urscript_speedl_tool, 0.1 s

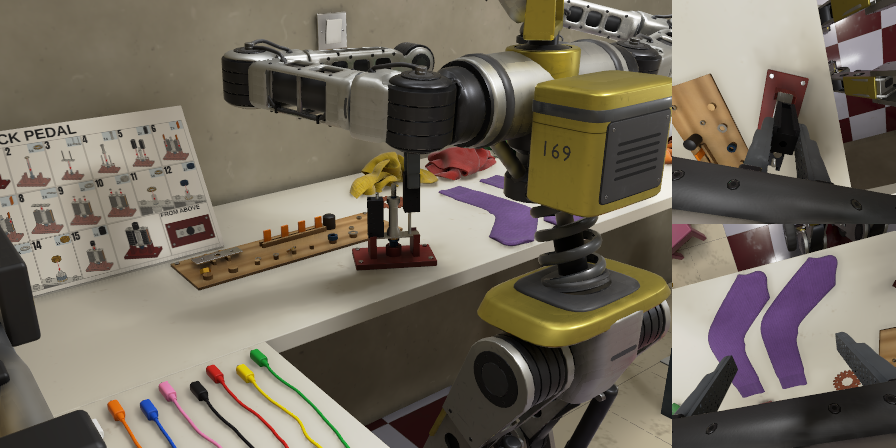R 383 295 1378, 0 100 0, -82 0 -57, 110. L 126 369 1190, 1 100 0, 7 0 -100, 24. Base. Camera 1347, -1 36 93, 100 3 0

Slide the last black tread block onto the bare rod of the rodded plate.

speedl(in_tool([0.000, 0.000, 0.000, 0.00, 0.00, 0.00]), a=5) # right
rq_move(0) # right
speedl(in_tool([0.000, 0.000, 0.102, 0.00, 0.00, 0.00]), a=5) # left
rq_move(221) # left
set_base([0.000, 0.000, 0.00])
